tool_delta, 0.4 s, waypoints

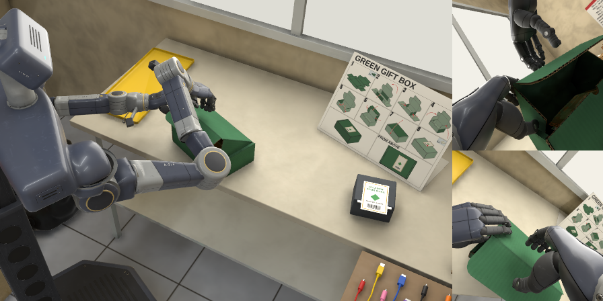R -84 1072 1248, -4 100 -4, 68 6 73, 68, tips 15 5 125, 21 88 125, 4 88 125, -13 89 121, -27 89 109. L -109 1147 1332, 81 58 2, -58 81 -2, 50, tips 15 -20 124, 21 -87 125, 4 -83 125, -12 -78 122, -28 -80 109. Base. Camera 1263, 1 71 71, 100 -2 0

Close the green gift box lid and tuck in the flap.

R504500519485500496501t500500500i500500500m500500500r500500500l500502500 L498504506500500500509t500511500i500505500m500500500r500500500l500500500 B500500500
